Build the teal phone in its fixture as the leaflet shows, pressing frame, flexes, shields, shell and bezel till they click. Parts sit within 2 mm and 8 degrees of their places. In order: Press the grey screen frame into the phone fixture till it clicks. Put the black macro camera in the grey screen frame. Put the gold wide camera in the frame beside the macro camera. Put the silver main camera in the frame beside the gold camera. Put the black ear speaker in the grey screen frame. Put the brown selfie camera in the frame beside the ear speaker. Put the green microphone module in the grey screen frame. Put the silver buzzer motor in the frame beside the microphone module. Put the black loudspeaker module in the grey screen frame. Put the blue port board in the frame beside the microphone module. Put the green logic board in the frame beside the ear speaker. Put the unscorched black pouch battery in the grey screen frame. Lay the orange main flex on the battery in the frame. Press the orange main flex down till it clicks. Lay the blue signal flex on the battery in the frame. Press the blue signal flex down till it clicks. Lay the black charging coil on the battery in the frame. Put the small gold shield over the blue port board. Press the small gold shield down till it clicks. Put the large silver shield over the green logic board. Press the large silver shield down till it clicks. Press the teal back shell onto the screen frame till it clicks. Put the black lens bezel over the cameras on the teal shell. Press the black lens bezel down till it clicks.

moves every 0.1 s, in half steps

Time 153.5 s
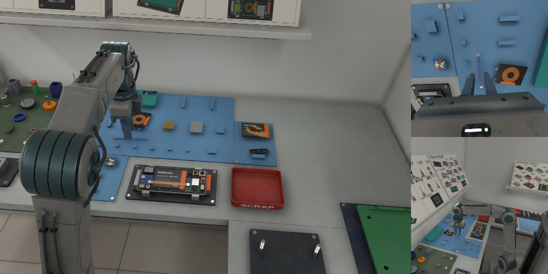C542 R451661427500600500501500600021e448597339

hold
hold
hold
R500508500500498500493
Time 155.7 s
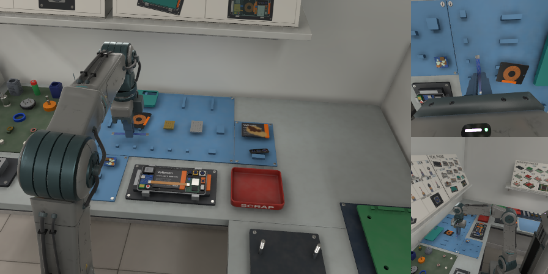C542 R453660426500600501500499600007e448597338

R529478463500502500500
R542478448500504500500
R552480437
R558486430500502500500
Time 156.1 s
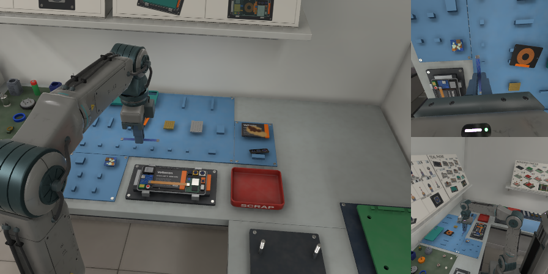C542 R462656414500600501502499600007e438595330

R561492425498504500500
R561498425
R558504430
R552510437500502498500
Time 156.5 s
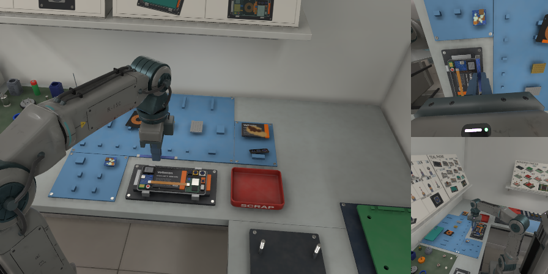C542 R474655400500600500504500600007e427595325

R543514445500504498500
R534516458e484502500
R525516472498502500500
R515514484
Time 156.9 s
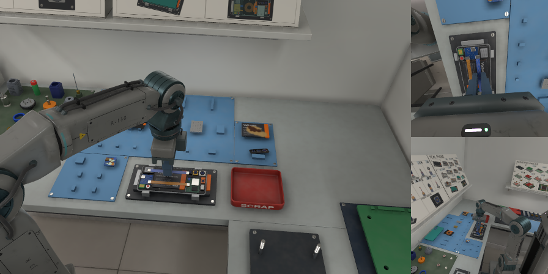C542 R482659390500600500506500600007e424596324

R507512492
R502506498
hold
hold
R500502500
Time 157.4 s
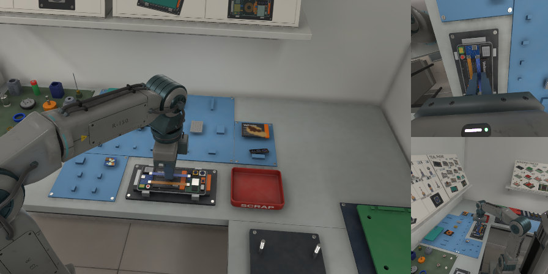C542 R482660390500600500506500600007e424596324

R502504500
R502506500
R500506500
R500506500
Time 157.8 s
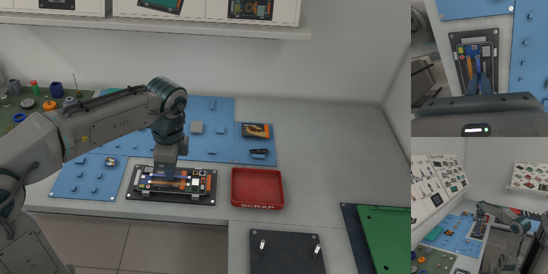C542 R482662390500600500506500600007e424596324

R500504500502500500500
hold
R500502500
hold
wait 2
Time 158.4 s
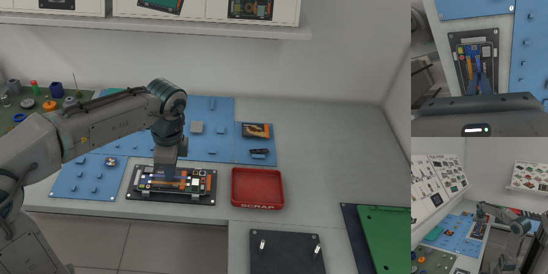C542 R482662390500600500506500600007e424596324

R500500500500500500505
hold
hold
hold
R500496498
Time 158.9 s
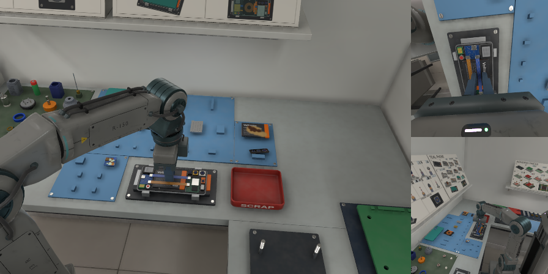C542 R482662390500600500506500600012e424596324

R500490498
R500490498
hold
R500502500
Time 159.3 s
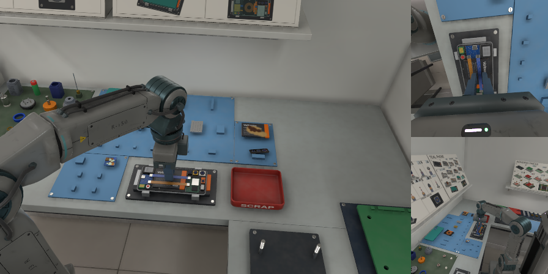C542 R482661390500600500506500600012e423596324

R500502500500500500488
hold
hold
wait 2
R500502502
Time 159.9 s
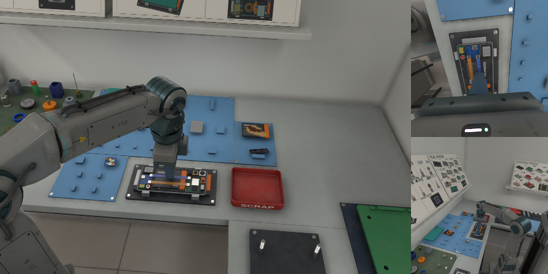C542 R482661390500600500506500600000e424596324

R500506502
R500508500
R500510498
R500512500
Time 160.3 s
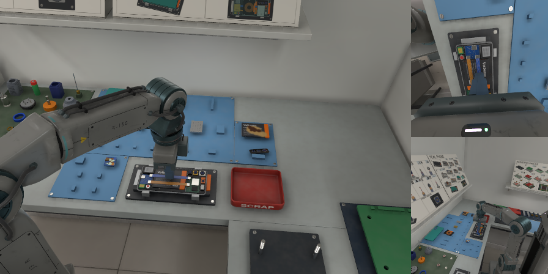C542 R482662390500600501506499600000e424596324

R500516500
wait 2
R502510498
R502506498
R502500498
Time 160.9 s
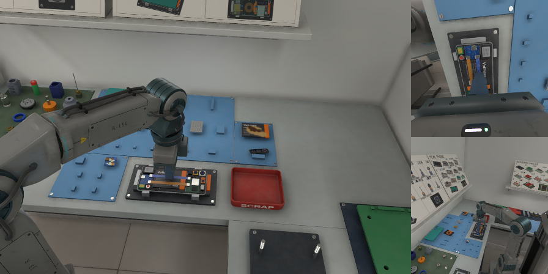C542 R482662390500600501506499600000e424596324

R500494498
R500494500
hold
hold
hold
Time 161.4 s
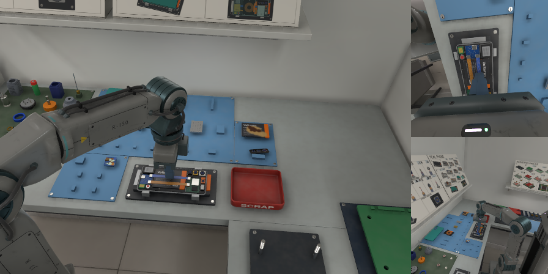C542 R482661390500600500506500600000e424596324

R494490511500500500512
R487482525500502500523
R477480544500504500500
R466480559500504500512
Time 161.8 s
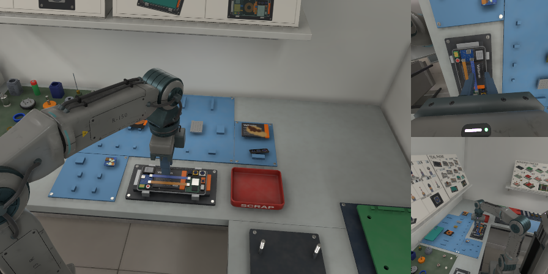C542 R480658395500600500508500600023e426595324

R457484575500506500500
R454488586500506500512
R453492590500506500500
R452498590500506500512
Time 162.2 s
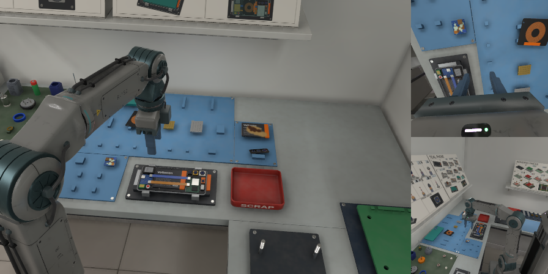C542 R470655413500600500512500599047e438595330

R453516590500508500500
R452534589502508502511e581518562
R452530587502506502500e571524568
R455516582502506502512
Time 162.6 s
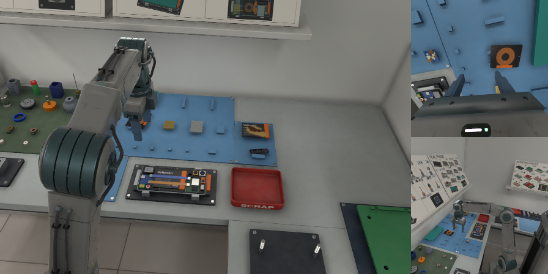C542 R459660432500600500517500598070e455599343

R457508575500506500500
R467506563500508500500
R476504548502506500500
R483500533502504500500
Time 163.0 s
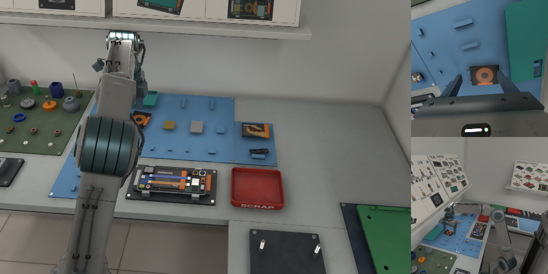C542 R452661445500600500522500598082e460605358

R490500519
R496502509
R499500504
hold
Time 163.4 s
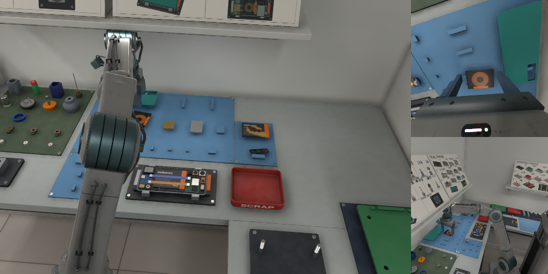C542 R450661448500600500523500597082e461606361

hold
hold
R500500500500508500487
R502500502500518500500
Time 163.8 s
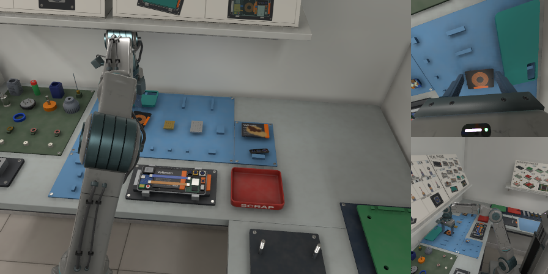C542 R450661448500600500527500596069e460606361

R505498503500534500500
R507498505500552500500
R510500506500564500500
R510500508500568500500
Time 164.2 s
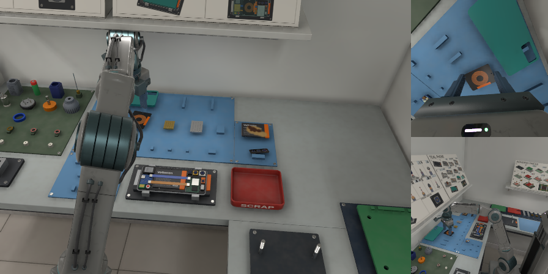C542 R452661450500600500562500578069e459606361

R510500508500572500500
R510500508500572500500
R510500508500572500500
R510500508500572500500e499504506
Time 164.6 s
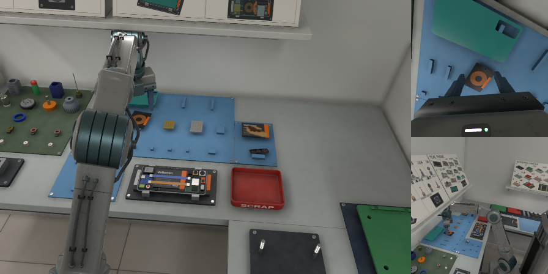C542 R454661451500600500591500541069e457606363

R508500507500572500500
R509500504500570500500
R505500503502560500500
R503500503502548500500
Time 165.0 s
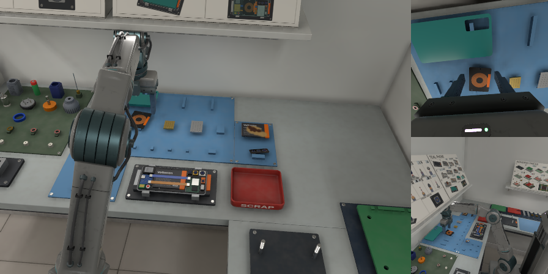C542 R455661452500600501599500487069e456607364

R502502502500530500500
R500502502500514500500
R500500500500506500500
hold
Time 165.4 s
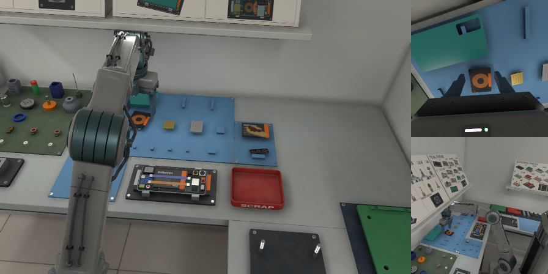C542 R456661453500600500597500476069e455607364

hold
R502508500500500500496
R502514500
R500514500
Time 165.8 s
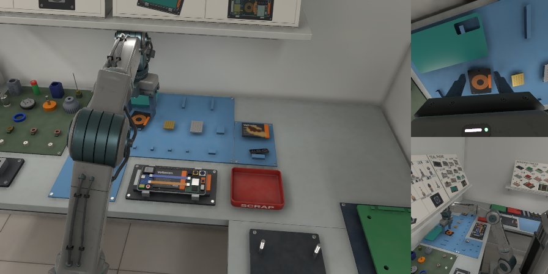C542 R456663453500600500597500476065e455607364

R500512500
R500510500
R500508500
hold
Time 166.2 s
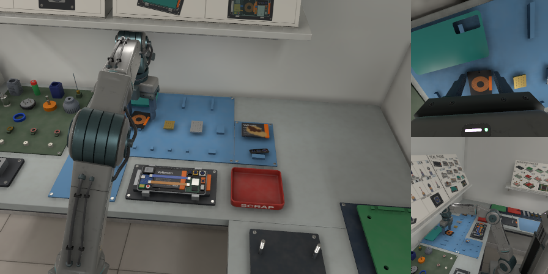C542 R456665453500600500597500476065e455607364

hold
R500500500500500500493
hold
hold
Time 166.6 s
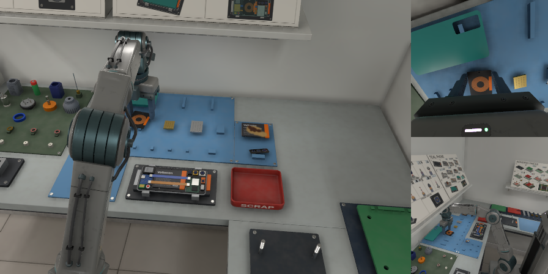C542 R456665453500600500597500476058e455607364

hold
R500500498500500500495
hold
hold
hold
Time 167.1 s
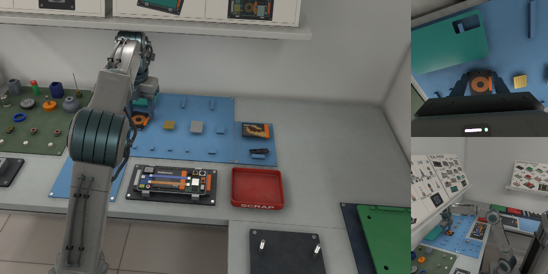C542 R456665452500600500597500476055e455606364

R500486500
R502476500
R503478495
R507486486500498500500
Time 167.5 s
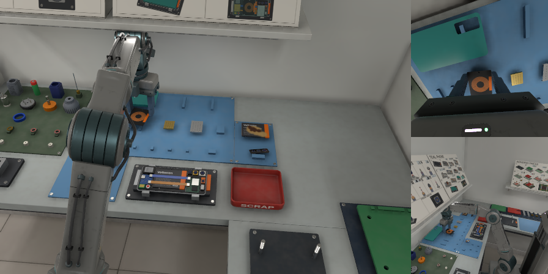C542 R456662452500600500597500476055e455606364

R514492470500496500500
R520496452500496500500
R528498434500494500500
R536496420500494500500
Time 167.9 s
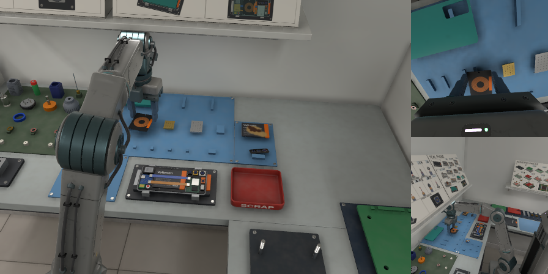C542 R460661442500600501598500480055e453602354

R542494411500494500500
R544488404498492500500
R544476402498492500500
R544470402500494500500
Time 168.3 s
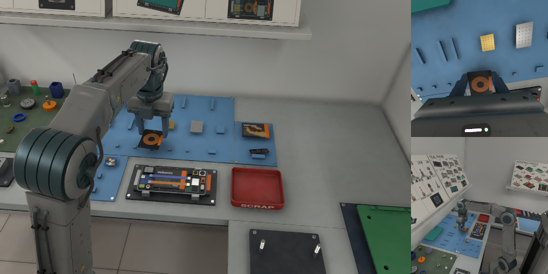C542 R470658422500600500599500485055e445596337

R542482405500494500500
R541500409498494500500
R538510420498494500500
R532514431498494498500
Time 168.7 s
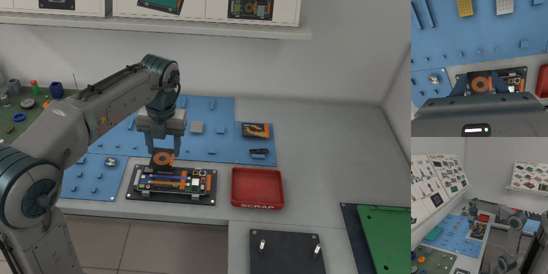C542 R479657403500600501599500489055e436595326

R523516448498494498500
R516514464
R510512479500498500500
R504510491
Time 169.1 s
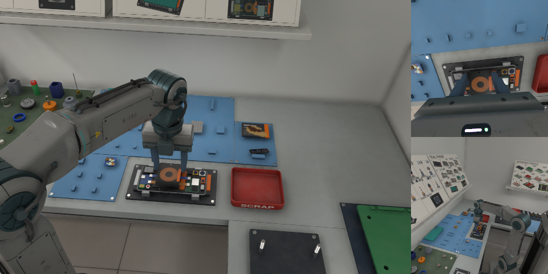C542 R482660394500600500600500493055e432595322

hold
R502502498
hold
R500500500
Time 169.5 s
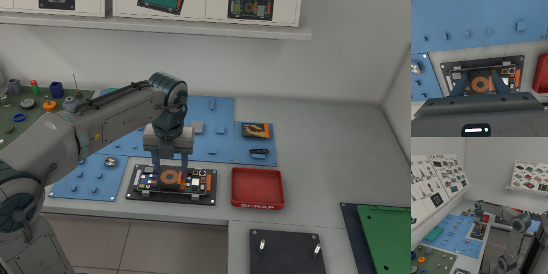C542 R483661394500600500600500493055e432595322

hold
R500502500
R500504500
R500504500
R500506500
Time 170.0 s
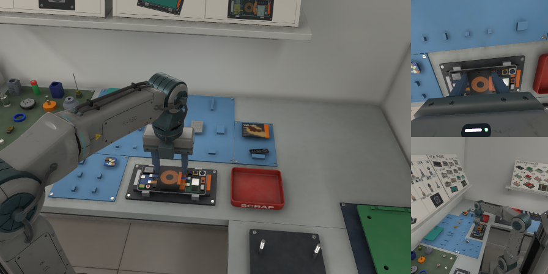C542 R483661394500600500600500493055e432595322

hold
R500504500
hold
R500502500
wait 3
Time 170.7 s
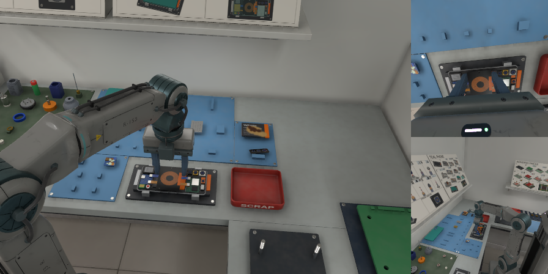C542 R483662394500600500600500493055e432595322

R500500500500500500505
hold
hold
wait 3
R500494500
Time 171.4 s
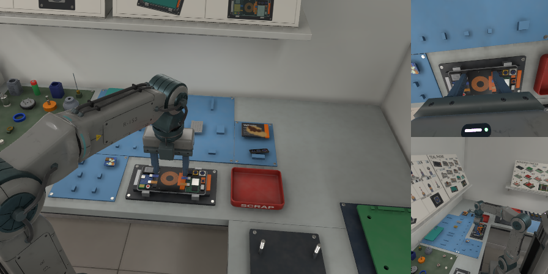C542 R483662394500600500600500493060e432595322

R500488500500498500500
R499484506500492500500
R499484515500484500486
R498482529500466500500
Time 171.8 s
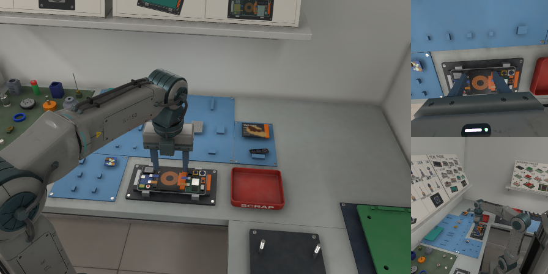C542 R483659395500600500600500499059e433595322

R496480546500448500500
R494482565500436500500
R491488580500430500500
R489498589500428500500
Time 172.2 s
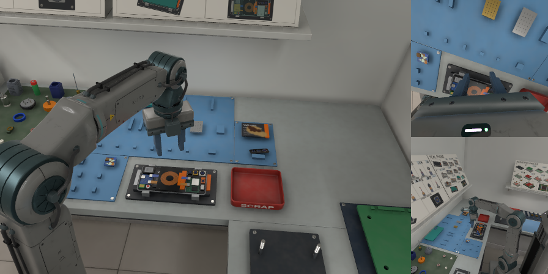C542 R481655408500600500591500542046e441595330

R490510594500428500500
R492522594500428500500e561518564
R491530590502428500500
R493520579502428500500
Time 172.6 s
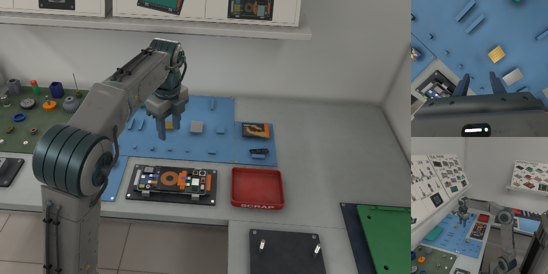C542 R479659428500600500555500583046e453599344

R491508570502430500500
R495504552500440500500
R496502536500452500500
R498504521502470500500
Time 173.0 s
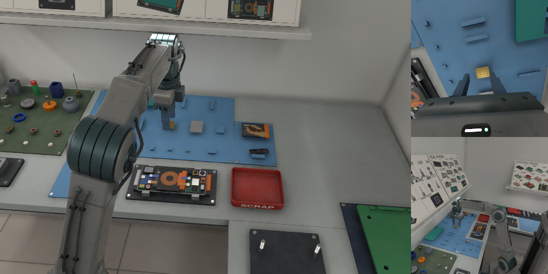C542 R478661439500600499517501599046e460603354

R500506510502486500500
hold
hold
R500500500500500500500
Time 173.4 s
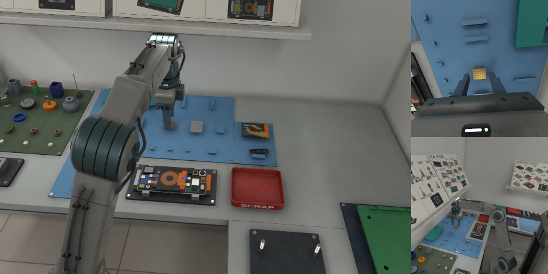C542 R478661441500600500507500600046e460604355

hold
R500502500500500500494
R500504498
R500508498
R500510500
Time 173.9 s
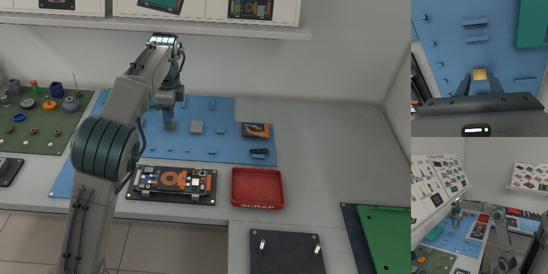C542 R478662441500600500506500600040e460604355

R500510500
R500508500
R500506500
hold
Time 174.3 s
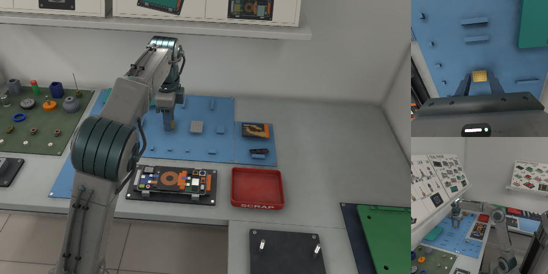C542 R478664441500600500506500600040e460604355

hold
R500500500500500500494
hold
R500500500500500500494
